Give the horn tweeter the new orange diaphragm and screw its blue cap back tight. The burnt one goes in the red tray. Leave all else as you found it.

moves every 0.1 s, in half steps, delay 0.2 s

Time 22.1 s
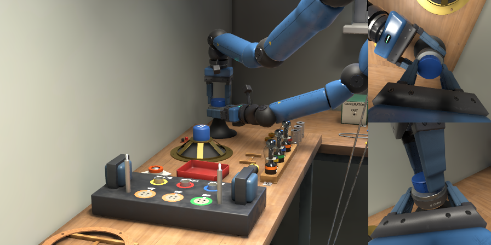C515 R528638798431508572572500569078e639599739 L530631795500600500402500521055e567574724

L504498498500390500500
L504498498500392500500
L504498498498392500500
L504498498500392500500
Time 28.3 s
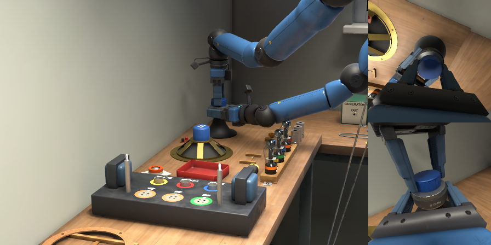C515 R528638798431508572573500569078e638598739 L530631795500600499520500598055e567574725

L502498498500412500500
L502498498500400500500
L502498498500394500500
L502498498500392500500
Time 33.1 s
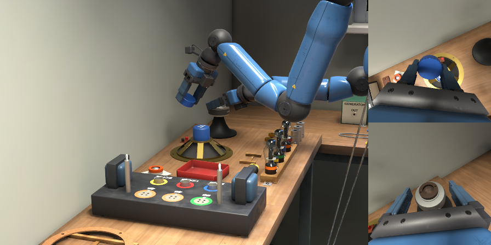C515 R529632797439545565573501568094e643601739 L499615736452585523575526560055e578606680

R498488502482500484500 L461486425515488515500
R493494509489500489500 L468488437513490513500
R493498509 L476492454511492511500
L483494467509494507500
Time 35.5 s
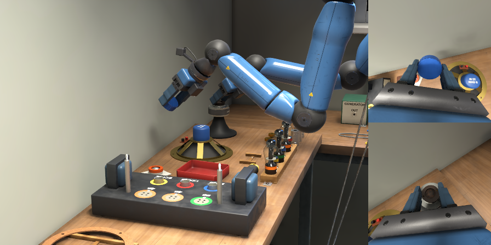C515 R529629797447564555572500569042e636597742 L487610712436571530562525574055e586610666

R504472498500502500500 L500470500
R519478490498512498500 L502466500
R536490482496522498500 L502470500
R552498477498528498500 L500480498
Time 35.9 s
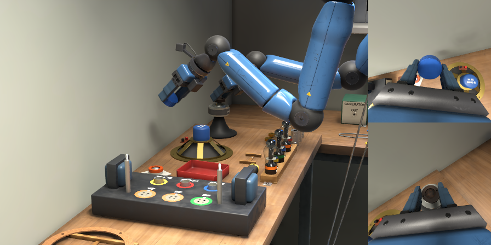C515 R530625797448564556574500568042e636597742 L486606713436571530562525574055e585609667

R560500474498532496500
R563502470500536498500
R562500472502536500500
R558500474502534500500
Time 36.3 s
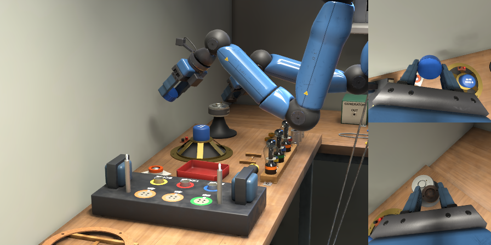C515 R541625791463567564587500550042e640599738 L487603712436571530562525574055e582609668

R550500477502530500500
R536502482502522500500
R523500490502514500500
R512498495502506500500
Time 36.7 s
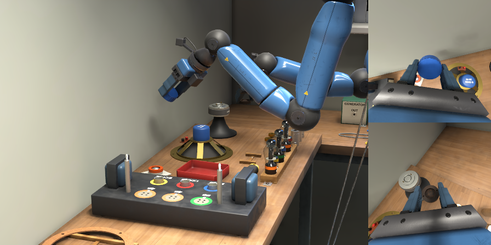C515 R553625786479565573596500528042e643602734 L487603712436571530562525574055e582609668

hold
R502500500
hold
R500500500
hold
B500500503
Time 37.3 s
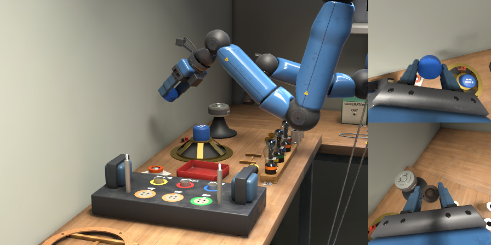C515 R556625785482565574597500524042e644602733 L487603712436571530562525574055e582609668

B500500511
B500500522
L500498500 B500500533
B500500543
B499500553
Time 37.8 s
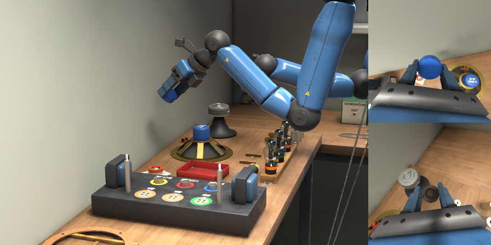C515 R552625782479565573596500527042e642602732 L486603707435571527560525576055e583609665

B499500561
B500500567
B500500571
B500500575
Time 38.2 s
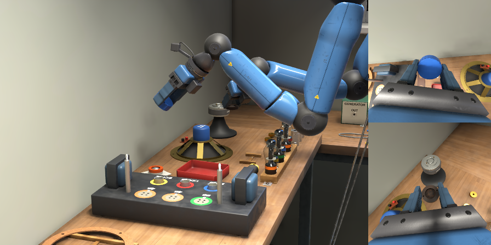C515 R537625764468565569591500542042e634602729 L483603679432571517547525585055e586609654

B499500576
B499500576
B500500573
B500499569
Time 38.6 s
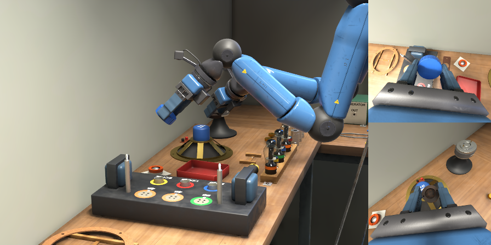C515 R521625734453565560579500562042e623602723 L487603640430571501526525593055e593609639

B500499564
B499500556
B500500547
B500500538
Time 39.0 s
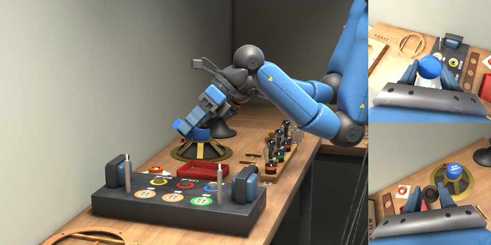C515 R512625704441565549564500577042e614602715 L500603605431571486506525597055e604609626

B500500528
B500500516
hold
hold
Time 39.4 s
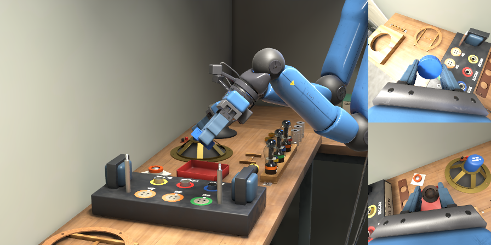C515 R510625686436564541554500584042e610602710 L510603586433571478494525597055e610609620

hold
hold
hold
R502512498
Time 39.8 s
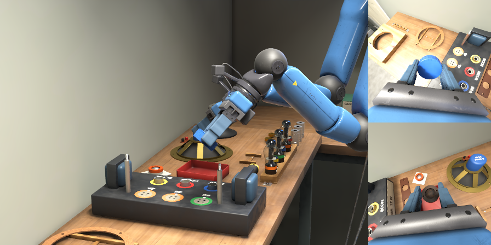C515 R510625685435565540553500585042e610602710 L511603585433571477493525597055e611609620

R500528498
R500544496
R501556494500498500500
R501560494
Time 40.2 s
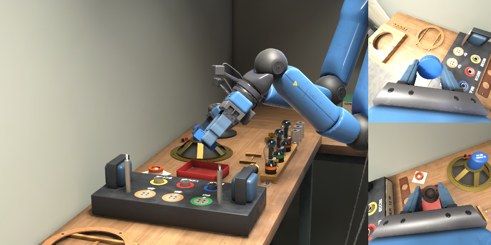C515 R510628685435564541553500585042e610602710 L511603585433571477493525597055e611609620

R501558494
R499544494
R500528496
R502514498
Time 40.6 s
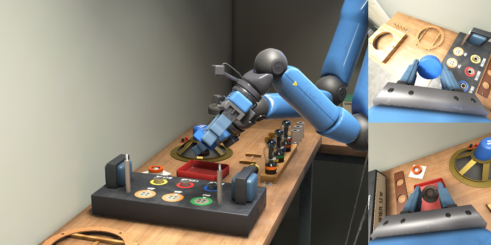C515 R510641684435564540552500585042e611602710 L511603585433571477493525597055e611609620

hold
hold
hold
hold
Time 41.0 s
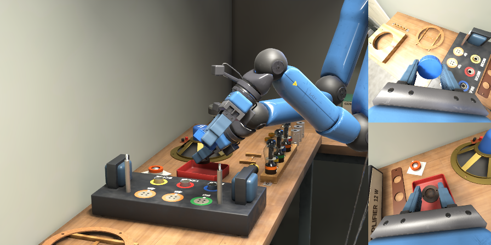C515 R510645683435564540552500585042e611602709 L511603585433571477493525597055e611609620

R500512504
R501526506
R502536504
R502536502
R500530502
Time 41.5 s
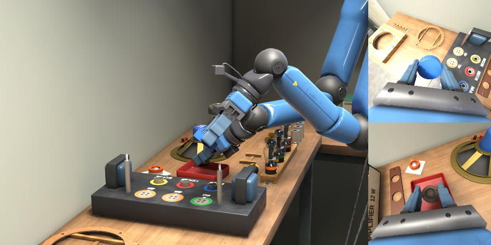C515 R510648684435564540552500585042e611602710 L511603585433571477493525597055e611609620

R500520500500498500512
R500510500
hold
hold
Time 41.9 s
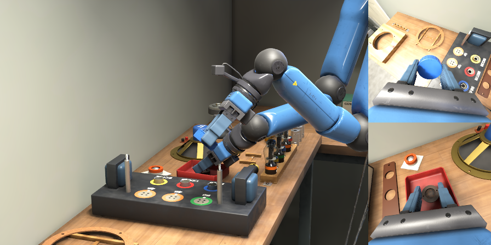C515 R510655684435564540552500585042e610602709 L511603585433571477493525597055e611609620

hold
hold
R502482500
R500462500
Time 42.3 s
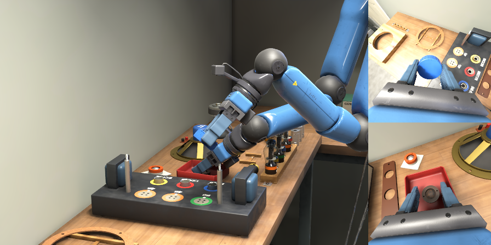C515 R510655684435564540552500586054e610602709 L511603585433571477493525597055e611609620

R494440501498498500500
R484428504498492498500
R464436505500482496500
R446456507500472496500
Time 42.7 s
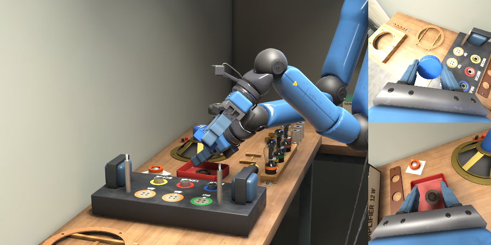C515 R509645684434565538550500587054e611603710 L511603585433571477493525597055e611609620

R436476508498468496500
R436490508498466498500
R437496510498466500500
R438500508498466500500
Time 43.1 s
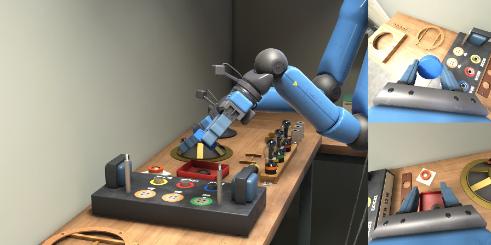C515 R497637685430567523531500595054e608602713 L511603585433571477493525597055e611609620

R438508508500466502500
R440516508500468504500
R448528507501472506500
R460536506501478506500
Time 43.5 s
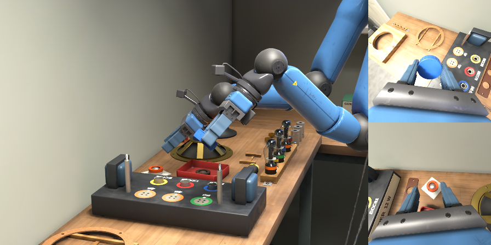C515 R483638687426567504505500600054e601600716 L511603585433571477493525597055e611609620

R474536502498484504500
R486528501498490502500
R496516500
hold
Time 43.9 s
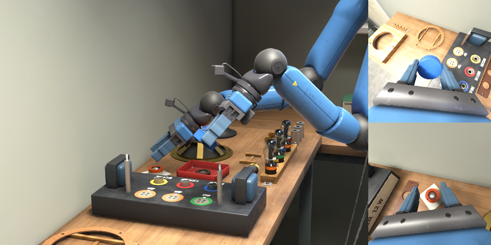C515 R475645688424564492490500600054e595597718 L511603585433571477493525597055e611609620

hold
R500500500
hold
R500502500
R500516500
R498530502502500500500
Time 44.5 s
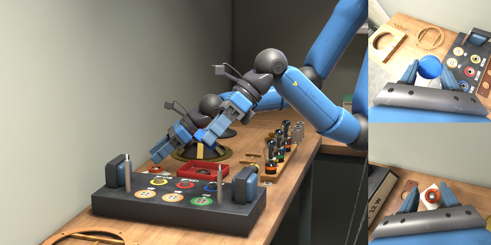C515 R475647688424564491489501599054e595597718 L511603585433571477493525597055e611609620

R498532502
R498528500
R500516500
hold
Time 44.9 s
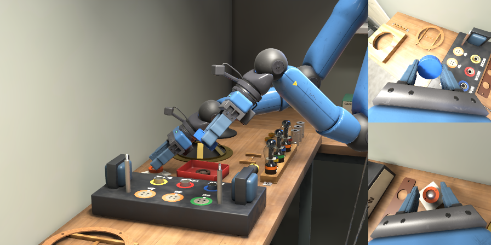C515 R474652689424564492489500599054e593596718 L511603585433571477493525597055e611609620

R502500500
R502500500500500500496
hold
hold
hold
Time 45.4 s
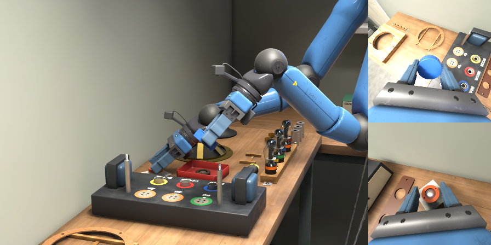C515 R475654688424564492489500599054e592595718 L511603585433571477493525597055e611609620

R500500500500500500496
R500498500500500500496
R500498500500500500496
R500500500500500500496
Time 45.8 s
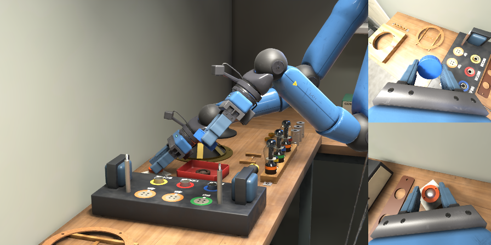C515 R474654688424564492489500599046e592595718 L511603585433571477493525597055e611609620

R500500500500500500496
hold
R500500500500500500496
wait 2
R502482500
R504462498500502500500
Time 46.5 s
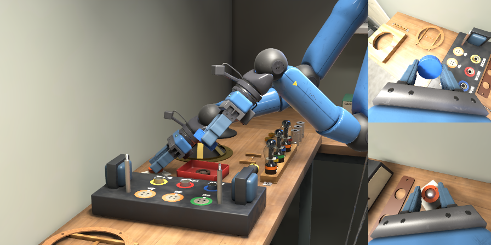C515 R474654688424564492489500599043e592595717 L511603585433571477493525597055e611609620

R515450487500508498500
R528444475500516498500
R539434466500524498500
R544428460500528498500
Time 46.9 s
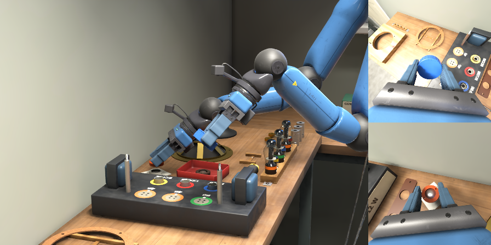C515 R476648687424565494492500600043e595597717 L511603585433571477493525597055e611609620

R546426457500530500500
R546428457500528502500
R541434462502526502500
R533444469502522502500
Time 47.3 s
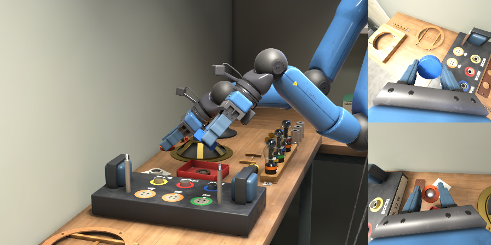C515 R485632679425566509512500599043e600598712 L511603585433571477493525597055e611609620

R524458478500516502500
R517474486500510500500
R507488493
R502496498
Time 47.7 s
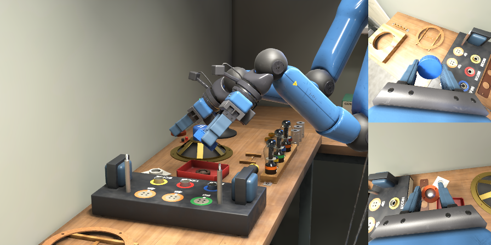C515 R493620672426564521528500596043e601596705 L511603585433571477493525597055e611609620

hold
hold
B500500497
B500500489
B500500478
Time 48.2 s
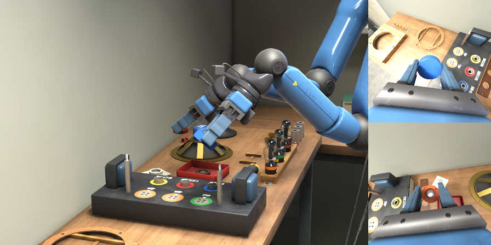C515 R494619671427564523530500595043e600596704 L511603585433571477493525597055e611609620

B500500467
B500500457
B500500448
B500500439
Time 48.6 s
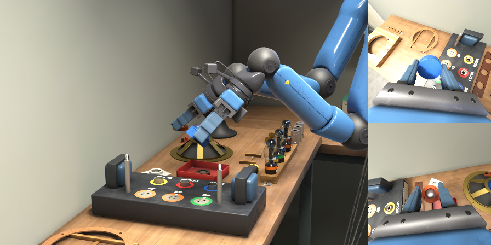C515 R494619681429564527536500593043e602596708 L505603594432571481499525597055e607609623

B500500433
B500500428
B500500425
B500500424
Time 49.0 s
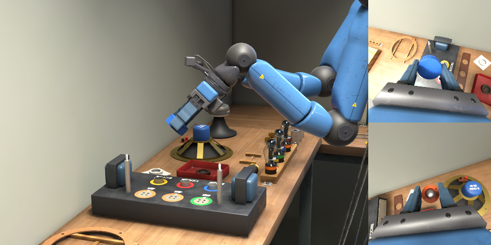C515 R497619711435564540552500585043e608596717 L493603623430571494517525595055e598609633

B500500425
B500500426
B500500430
B500500436
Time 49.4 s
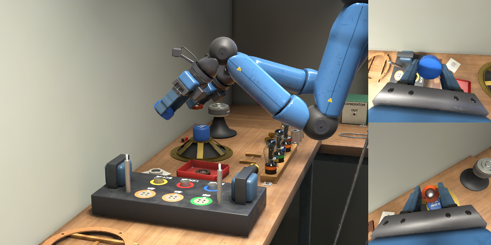C515 R509619747446564554570500571043e619596727 L484603663430571510538525589055e589609647

B500500443
B500500451
B500500461
B500500472
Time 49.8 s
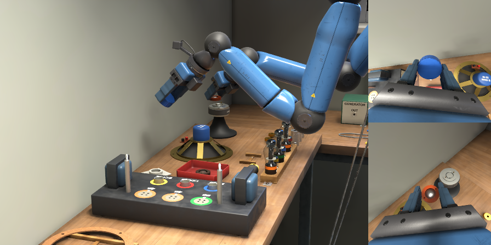C515 R526619775458564564583500555043e629596733 L485603698434571524555525579055e584609661

B500500483
hold
hold
hold
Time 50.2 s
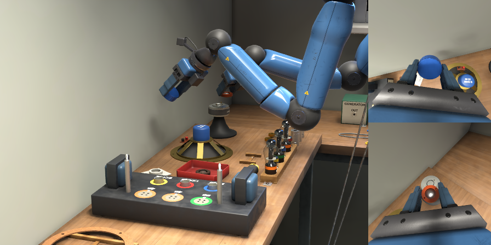C515 R536619787464564567588500547043e634596736 L487603714436571530563525574055e583609668

hold
hold
hold
R500510498
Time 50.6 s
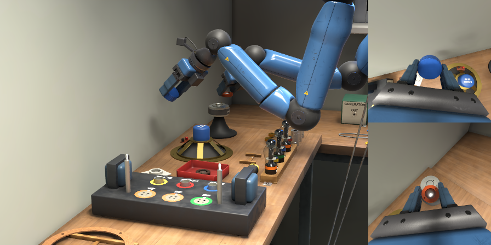C515 R535619787464564567588500547043e634596736 L487603713436571530563525574055e583609668

R500520496
R500522496
R500520498
hold
